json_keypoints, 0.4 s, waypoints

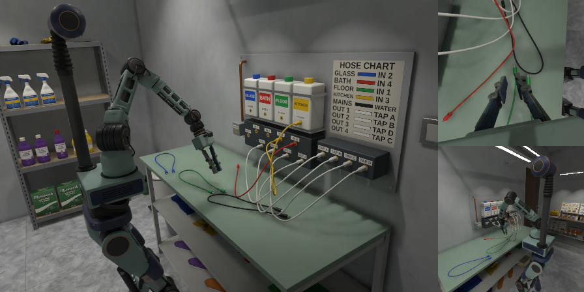R 488 -7 118, 17 -43 -89, -93 -37 0, 23. Base. Camera -203 -1215 700, 48 82 -32, 85 -53 -6
{"arm": {"points": [467.4, 43.7, 224.8, 507.7, 0.5, 118.2, 468.0, -15.1, 118.1]}, "base": [0.0, 0.0, 0.000]}

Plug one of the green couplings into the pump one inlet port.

{"arm": {"points": [476.2, 14.5, 176.9, 511.1, -37.7, 72.5, 469.7, -47.7, 72.3]}, "base": [0.2, 0.0, 0.000]}
